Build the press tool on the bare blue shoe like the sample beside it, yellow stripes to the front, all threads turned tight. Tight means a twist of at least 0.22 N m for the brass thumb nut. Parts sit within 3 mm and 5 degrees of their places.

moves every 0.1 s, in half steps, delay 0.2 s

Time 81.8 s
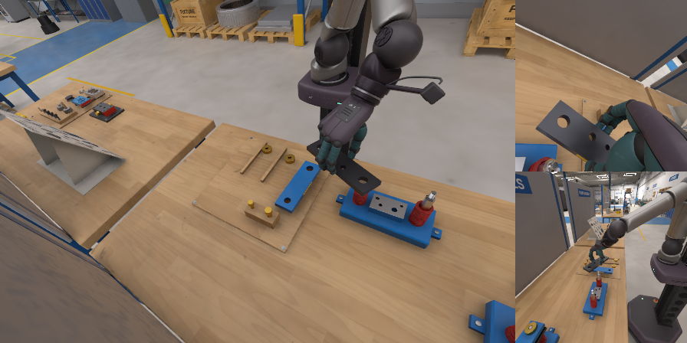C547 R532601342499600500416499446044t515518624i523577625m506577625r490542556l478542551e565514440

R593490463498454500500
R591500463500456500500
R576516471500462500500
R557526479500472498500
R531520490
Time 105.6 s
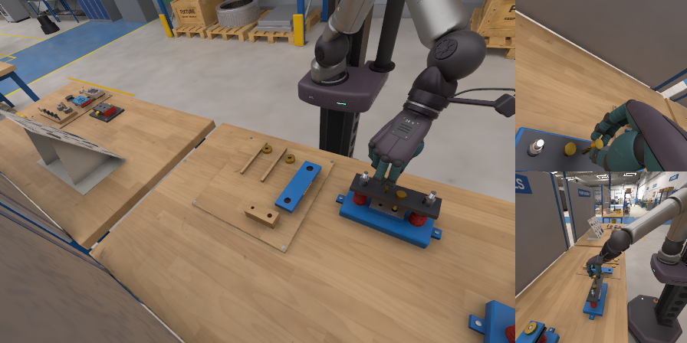C547 R554607332500600500421500439008t515535625i524558626m506558625r490543558l478541553e573519432

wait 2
R499502506496500500500
R501506508492500499500
R501510510490500499500
R499514510490500501500
R497526508492500501500
R500540504t501508498r500500499l501500499
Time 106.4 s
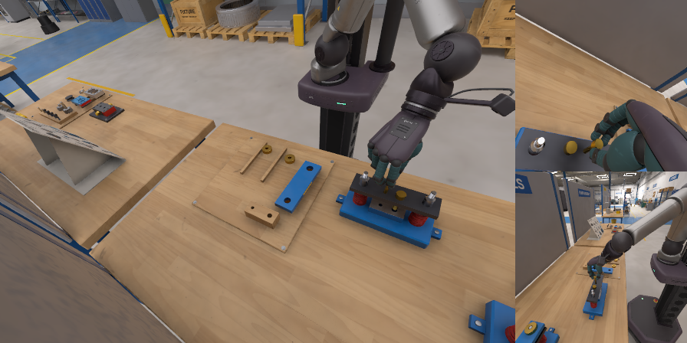C547 R554608332500600497421498439008t515535625i524558626m506558625r490543558l478541553e573519434

R500542504
R500534502
R498520504
hold
hold
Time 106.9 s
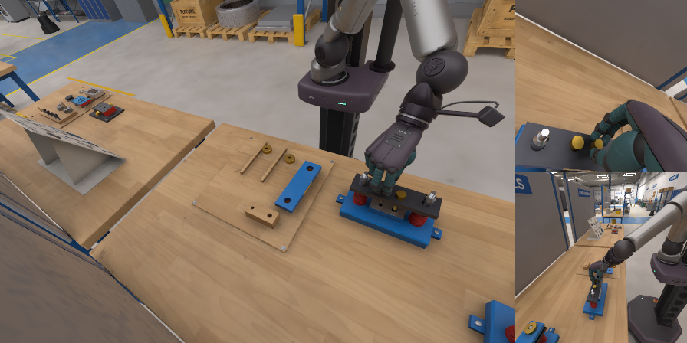C547 R554615333500600493421496439008t515535625i524558626m506558625r490542557l479541552e576520432

hold
Rt500506498i499495498m500499500
Rt500502499i500498499
Rt500499500i500501500m500501500
Rt500497500i500503500m500503500
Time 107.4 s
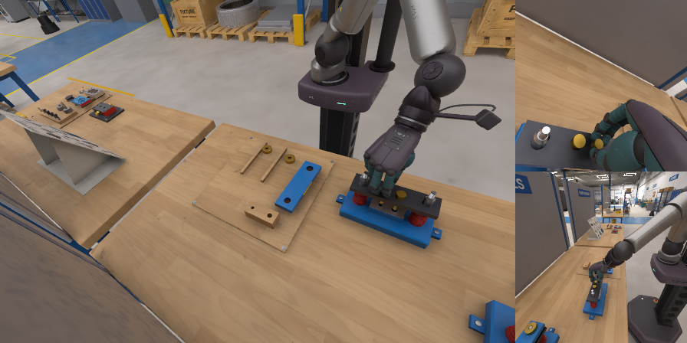C547 R554616333500600493421496439008t515535625i524558626m506559625r490542557l479541552e576521432

Rt500495500i500505500m500505500
Rt500482499i500515499m500516499r500500503l500500502
Rt500467498i499524499m500522500r500500504l500499503
Rt500465497i499522499m500521500r500499504
Rt500472497r500500503l501498504
